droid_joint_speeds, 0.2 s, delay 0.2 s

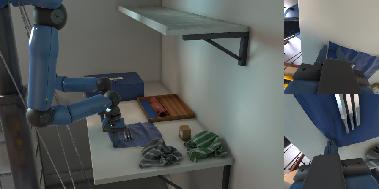R joints -22 -19 112 -1 -92 -49, 302 -129 13, 3 -1 -100, 95 -32 3, 2. L joints -35 -14 109 0 -95 125, 304 63 20, 2 0 -100, 100 0 2, 33. Torso joints 746. Base. Camera 65 -1323 709, 28 89 -35, 95 -30 -1

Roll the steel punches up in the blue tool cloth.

[0.00, 0.00, 0.00, 0.00, 0.00, 0.00, 1.00, 0.02, 0.00, -0.06, 0.00, 0.05, -0.02, 0.64, 0.000, 0.000, 0.000, 0.00]
